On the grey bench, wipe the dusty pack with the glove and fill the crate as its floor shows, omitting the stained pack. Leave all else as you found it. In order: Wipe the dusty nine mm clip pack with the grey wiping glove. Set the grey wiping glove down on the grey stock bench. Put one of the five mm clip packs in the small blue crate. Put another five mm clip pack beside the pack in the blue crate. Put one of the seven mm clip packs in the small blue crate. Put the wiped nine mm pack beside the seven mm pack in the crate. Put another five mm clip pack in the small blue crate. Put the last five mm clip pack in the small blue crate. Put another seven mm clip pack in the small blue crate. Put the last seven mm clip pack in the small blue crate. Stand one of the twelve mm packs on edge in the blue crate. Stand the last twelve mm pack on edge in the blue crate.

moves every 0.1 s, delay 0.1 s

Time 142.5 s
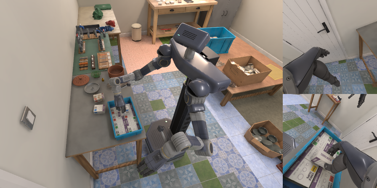C548 R463739426500600500534500406030t515524624i524568626m506569625r490540565l479540558e493717506 L509700312485598511585507553096t515512623i521394624m504394625r487393622l472396602e591707335

Rt502517496i499490498m499492498r500500497l501501498
Rl500500498
Rr500500497l500500498
Rr500500497l500500498
R501498501
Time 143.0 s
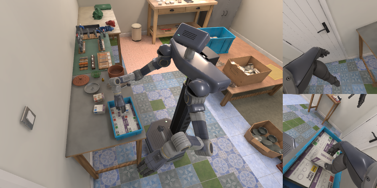C548 R463739426500600500534500406028t515524624i524568626m506568625r490540561l479540555e493717506 L509700312485598511585507553096t515512623i521394624m504394625r487393622l472396602e591707335

Rr500501497l500501498
hold
hold
R495496502500501500500r500501499l500501499
R488494504500502500500
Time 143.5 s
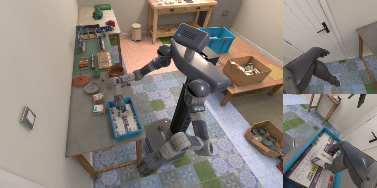C548 R463738426500600500534500406028t515524624i524568626m506568625r490541557l478541552e493717506 L509700312485598511585506553096t515512623i521394624m504394625r487393622l472396602e591707335

R480495509499502500500
R473497515r499502499
R469498520e489487506
R470499524
R477499530
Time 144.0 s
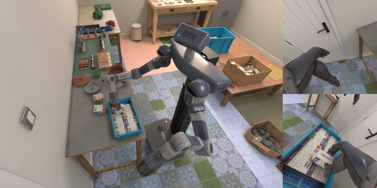C548 R451737431501600499532499405028t515524624i524568626m506568625r490543556l478542551e489712507 L509700312485598511585507553096t515512623i521394624m504394625r487393622l472396602e591708335

R485499535
R489500533501500501500
R492503527
R496509515502500501500
R500514504503500501500
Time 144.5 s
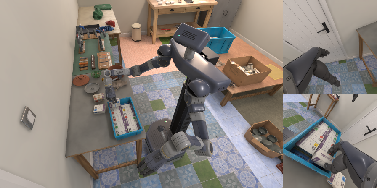C548 R442738448500600500532500405028t515524624i524568626m506568625r490543556l478542551e489710513 L509700312485598511585507553096t515512623i521394624m504394625r487393622l472396602e591708335

R502513498505500501500
R503510497506500502500
R503507497505500502500
R503506498505500502500
R502506498505500502500
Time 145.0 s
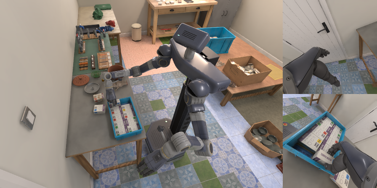C548 R442744448498600508532509406028t515524624i524568626m506568625r490543556l478542551e489711512 L509700312486598511585506553096t515512623i521394624m504394625r487393622l472396602e591708335

R502505498504500502500
R501503499
hold
R501499501500500500500
hold
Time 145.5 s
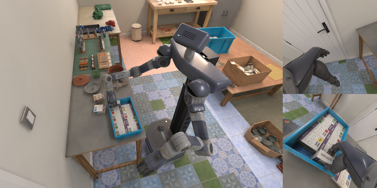C548 R443747447495599514532515406028t515524624i524568626m506568625r490543556l478542551e489711511 L509700312485598511585507553096t515512623i521394624m504394625r487393622l472396602e591708335

R501499501t502513497i499493498m500494498
R501500501t501504499i500497499m500498499
Rt500499500i500501500m500501500e498497501
R501500501t500498500i500502500m500502500
Rt500497500i500503500m500503500
Rt500496500i500504500m500504500
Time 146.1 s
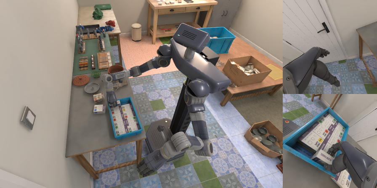C548 R443747447495599514532515406032t515522624i524569626m506569625r490543556l478542551e489711512 L509700312485598511585507553096t515512623i521394624m504394625r487393622l472396602e591707335

R501498501t500488500i500512500m500511500r500498504l501498503
R500491501t500477499i500519500m500519500r500499503l500499503
R500483502500501500500t500470499i500523500m500524500r500498507l500498505
R500481501501505502500t500476498i499522499m500525500r500500504l500499503
R498483500501510504500t500487499r500500502
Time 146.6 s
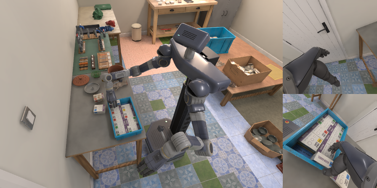C548 R443743447496599514531515406075t515500624i524590626m506589626r490541560l478540555e488710512 L509700312485598511585506553096t515512623i521394624m504394625r487393622l472396602e591708335

R494488498501515505500i500507498r500500502l501500502
R492493497501517505500i500503499
R491497497502518506500r500500502
R490498497502518507500r500500502l500500502
R489498497502518507500
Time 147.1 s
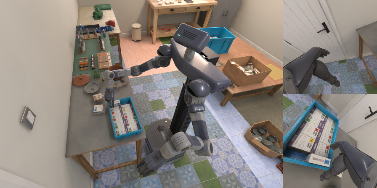C548 R439738446491598519503520402096t515487623i524605624m506606626r490541564l479539558e489710513 L509700312485598511585507553096t515512623i521394624m504394625r487393622l472396602e591708335

R488499497502518506500e499499498
R488500496501518506500r500499501e498498497
R488499496501518507500
R489499496502518507500
R489500497502518506500
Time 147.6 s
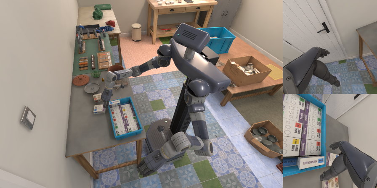C548 R432737444488596526467521408096t515487623i524606624m506606626r490540566l478539560e488710511 L509700312485598511585507553096t515512623i521394624m504394625r487393622l472396602e591707335

R488500496502518507500
R487500496502518507500
R488500497502518506500
R488499497502518506500
R488499497502518507500
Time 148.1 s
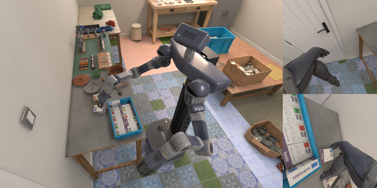C548 R425737442488593535436519426096t515487623i524606624m506606626r490540566l478539560e486710506 L509700312485598511585507553096t515512623i521394624m504394625r487393622l472396602e591707335

R488499496501518507500
R488500496501518507500
R487500497502518507500
R487501497502518506500e492489481
R488503497502518506500
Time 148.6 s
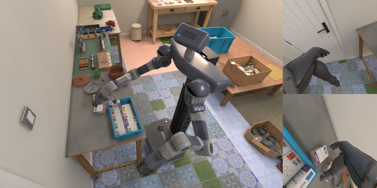C548 R417737440490590542413512453096t515487623i524606624m506606626r490540566l478539560e484707497 L509700312485598511585507553096t515512623i521394624m504394625r487393622l472396602e591707335

R488507497502517506500
R489511497501516506500
R489519498501515506500
R491526498501514505500
R495526499501509503500
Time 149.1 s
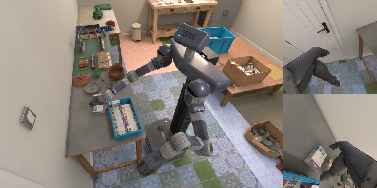C548 R411743438495588548401503484096t515487623i524606624m506606626r490540566l478539560e481703485 L509700312485598511585507553096t515512623i521394624m504394625r487393622l472396602e591707335

R498522500
R500513501500501501500
hold
hold
hold
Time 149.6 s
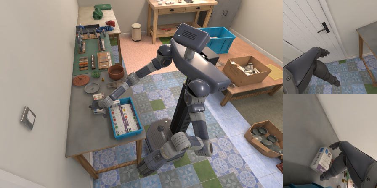C548 R409752438497587549400500493096t515487623i524606624m506606626r490540566l478539560e483704479 L509700312485598511585507553096t515512623i521394624m504394625r487393622l472396602e591707335

hold
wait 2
R500506501
R500512501500499500500
R501514501
R501513501
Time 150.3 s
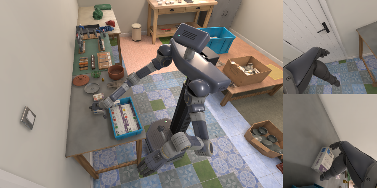C548 R409756438496587549400500492096t515487623i524606624m506606626r490540566l478539560e483704479 L509700312485598511585507553096t515512623i521394624m504394625r487393622l472396602e591708335

R501508502
hold
hold
R501499501
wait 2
Rt500507502i500496501m500498500
Rt500511502i500491501m500495500
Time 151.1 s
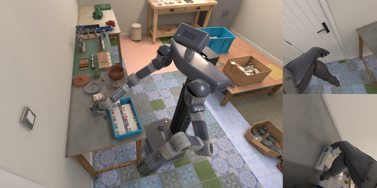C548 R409759438496587549400500492096t515487623i523606624m506606626r490540566l478539560e484705478 L509700312485598511585507553096t515512623i521394624m504394625r487393622l472396602e591708335

Ri500496501
Rt500502501m500496500
Rm500495500
hold
Rt500508501i500495501m500499500
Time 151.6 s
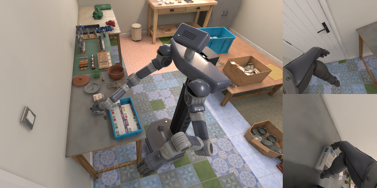C548 R409759438496587549400500492095t515492624i524603625m506601625r490540566l478539560e484705478 L509700312485598511585507553096t515512623i521394624m504394625r487393622l472396602e591707335

Rt501517503i500492502m500496501r500500497l501500498
Rt501524502i500489502m500492500
Rt501523502i499489502m500490500r500500497l501500497
Ri499488502m500489500r500500497
Rt501520502r500500497l501500498
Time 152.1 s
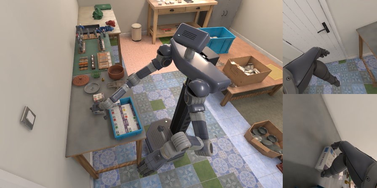C548 R409759438496587549400500492089t515496625i524600625m506600625r490540563l479539557e484705478 L509700312485598511585507553096t515512623i521394624m504394625r487393622l472396602e591708335

Rr500500497l501500498
Rr500500497l500500498
R501493501
R501485501r500501497l500500498
R500474502498500500500
R501466502496500499500
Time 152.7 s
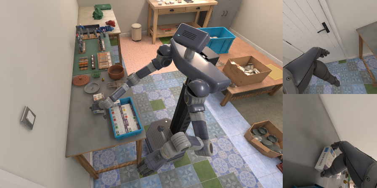C548 R409755438496587549400500492089t516496625i523600625m506599626r490540558l479540553e484705479 L509700312486598511585506553096t515512623i521394624m504394625r487393622l472396602e591708335

R502464503491499498500t500521502r500501499l500501498e493494516
R504467503485498497500e495499522
R507471503483498496500e499503523
R511475503482498495500i500490502r499501499l500501499e502506520
R514479502482498495500e505509519
